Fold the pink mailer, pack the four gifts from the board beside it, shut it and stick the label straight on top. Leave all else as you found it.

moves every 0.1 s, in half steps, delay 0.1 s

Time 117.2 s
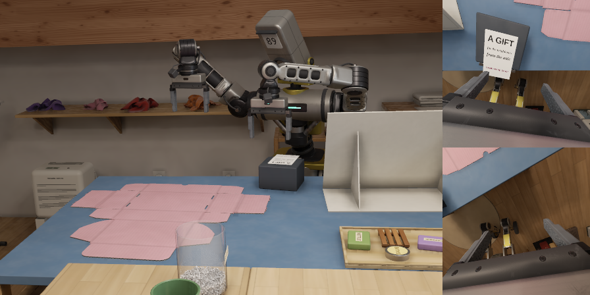C514 R468587717499600500406499535110e461541788 L533603673500600500407500536110e603561684

hold
R500494500 L500494500
R500480500e500482500 L500480500e500482500
R500466500e500464500 L500466500e500464500
R500462500e498458501 L500462500e502458499
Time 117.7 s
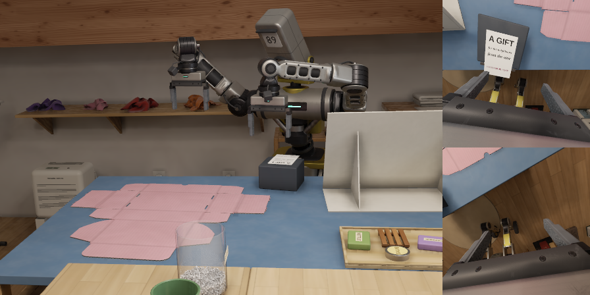C514 R468582717499600500406499535110e461537788 L533599673500600500407500536110e603557684

R500470500e498466501 L500470500e502466499
R500484500 L500484500
hold
hold
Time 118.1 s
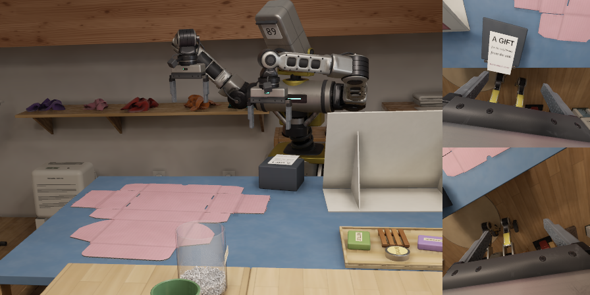C514 R468578717499600500407499535110e461533788 L533595673500600500407500536110e603552684

hold
hold
hold
B500500496
B499500487
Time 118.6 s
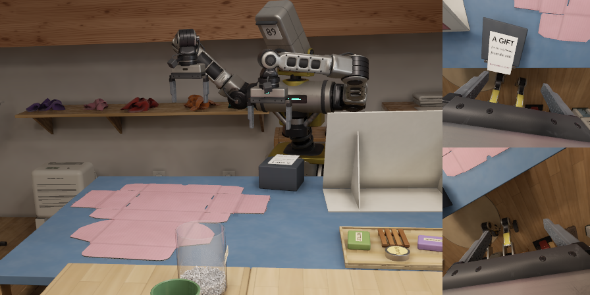C514 R468578717499600500407499536110e461533789 L533595673500600500407500536110e603552684

B497500475
R499500503 L498500501 B496500464
B495500454
R498500501 L498500501 B494500445
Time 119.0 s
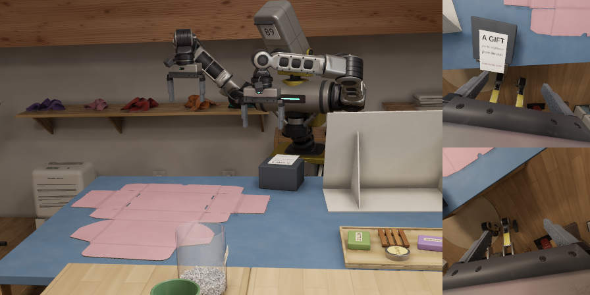C514 R463578728499600500410499543110e463533802 L524595677500600500410500544110e593552683

B493501437
R499500503 B492501431
B492501427
L498500501 B492500423
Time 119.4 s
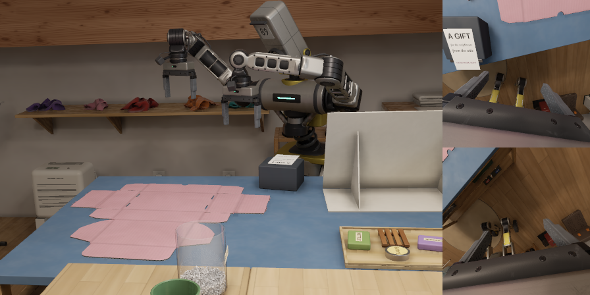C514 R456578753500600500420500560110e471533826 L506595691500600500420500560110e574552684

B491500421
B491500422
B492501424
B492501428
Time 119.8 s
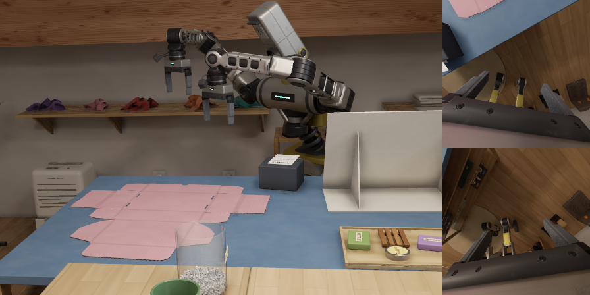C514 R454578784500600500436500577110e486533852 L488595713500600500437500577110e553552689

B493501433
B493500439
B494500446
L502500499 B495500456
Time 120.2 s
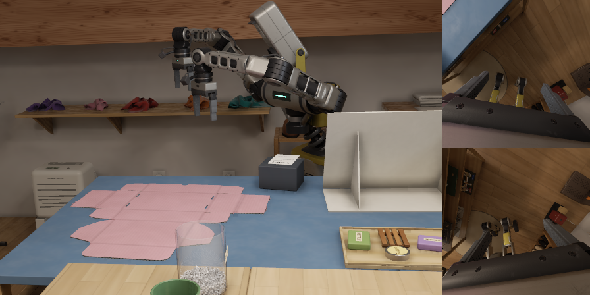C514 R458578810500600500453500588110e502533869 L478595733500600500453500588110e537552697

B497500467
B498500477
R498500496 L499500498 B499500488
L501500497 B503500493
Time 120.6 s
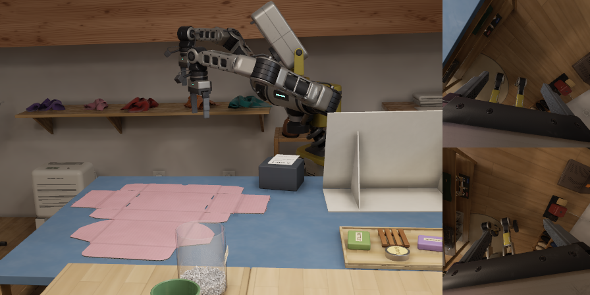C514 R462578821500600500461500592110e509533875 L475595743500600500462500592110e531552700

B513500487
B525500473
R496502502 B538499458
L496500502 B548498447
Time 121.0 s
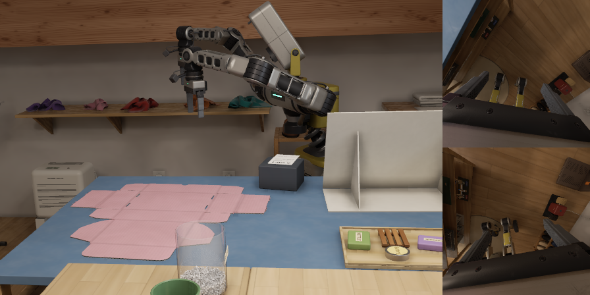C514 R457578825499600500466499594110e506533876 L466595746500600500467500594110e516552700

B556497438
B561496433
B564495430
R501500502 B563496430
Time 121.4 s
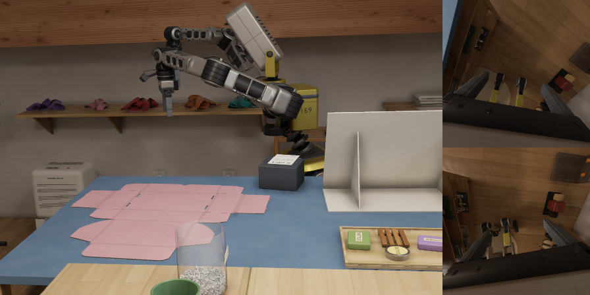C514 R442578840500600501485499599110e500533882 L435595761500600500485500599110e474552708

R501500502 B560496433
L501500502 B555497439
L501500502 B547497447
B537498458
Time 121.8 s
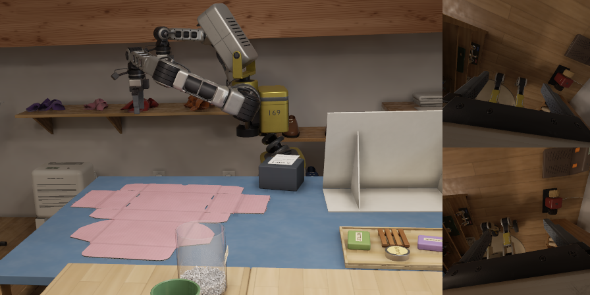C514 R430578859500600500505500600110e496533888 L408595783500600500505500600110e438552722

R502498499 L504498498 B526499471
R501498497 B513500486
L500498496 B506500500
B512500515
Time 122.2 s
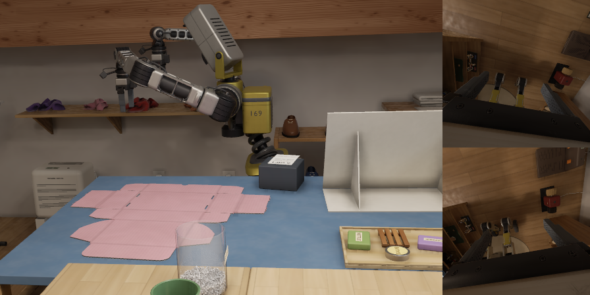C514 R426578866500600500512500599110e493533890 L399595792500600500512500599110e427552727

R499500498 B525501528
R492504497 L495504498 B539502540
B550502551
B557503559
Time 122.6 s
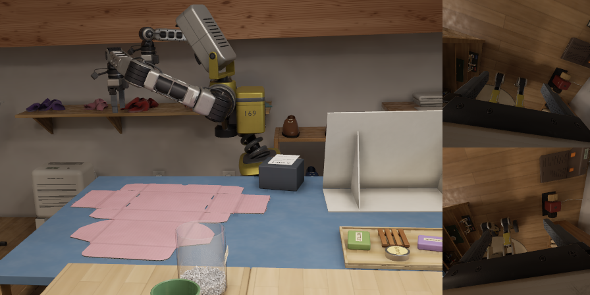C514 R407578858500600501502499600110e466533887 L386595782500600500503500600110e419552718

L497502499 B562504564
R499500498 B564504567
B562504566
B558503562
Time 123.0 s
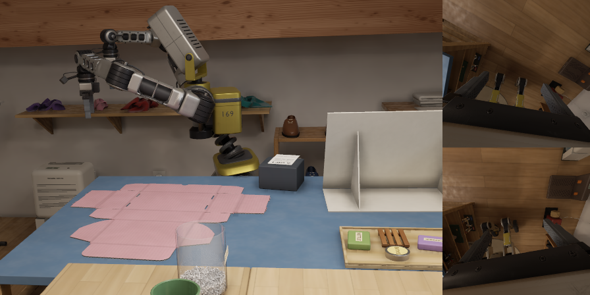C514 R366578836500600501483499598110e419533876 L361595757500600500483500599110e406552701

B552503555
B543502546
B532501534
R504498503 L504498503 B519500521
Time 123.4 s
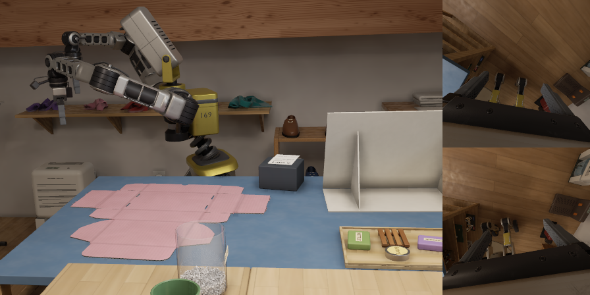C514 R338578813500600501468499595110e387533863 L346595734500600500468500595110e399552687

B507500509
L502498504 B500500506
B499500513
B500500523
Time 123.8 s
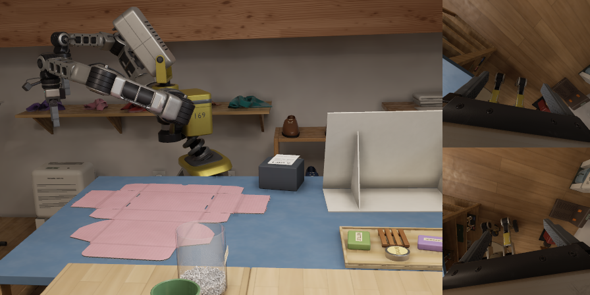C514 R334578809500600500464499593110e382533860 L345595730500600500465500594110e401552685

B501500533
L501500497 B500500541
B500500549
B500500556
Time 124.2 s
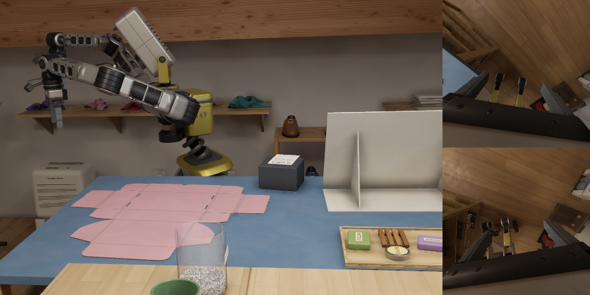C514 R331578796500600500455499589110e373533851 L350595719500600500455500589110e412552680

R499500498 B500500563
B500500569
L502500499 B500500573
B500500577
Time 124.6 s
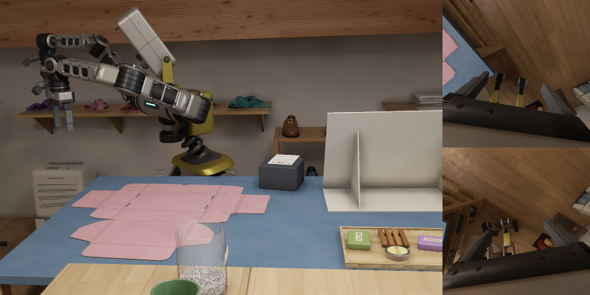C514 R329578772500600500438499578110e359533834 L363595700500600500438500579110e432552674

B500500579
B500500581
B500500582
B499500581
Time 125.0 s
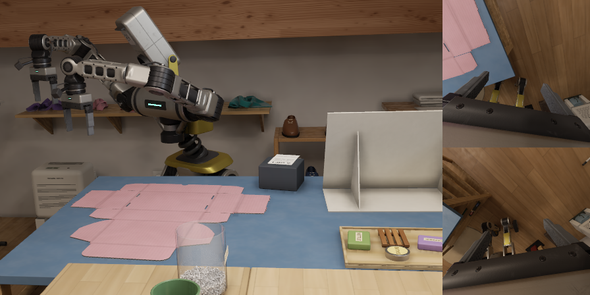C514 R333578743500600500421499561110e347533809 L383595681500600500421500562110e457552672

B499500579
B500500576
B500500573
B500500568
